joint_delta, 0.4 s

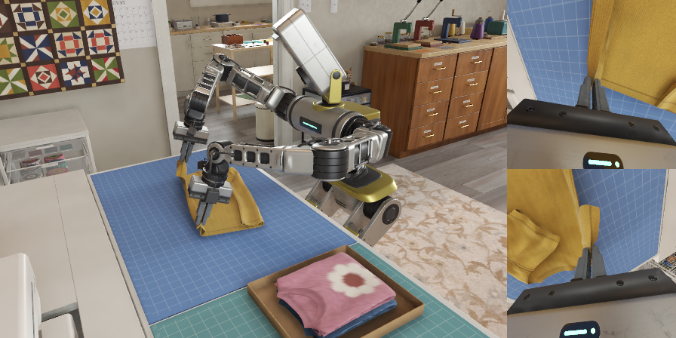R joints 130 39 -124 106 97 -76 -19, 483 -214 873, 29 -17 -94, 93 -19 32, 5. L joints 100 28 -100 88 85 -71 -43, 552 91 810, 33 -9 -94, -91 24 -34, 5. Torso joints 227. Base. Camera 865 993 1395, -43 -80 -42, -87 49 -3

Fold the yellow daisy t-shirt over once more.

R517499505590447478675501 L513537478580443544563502 B500500500
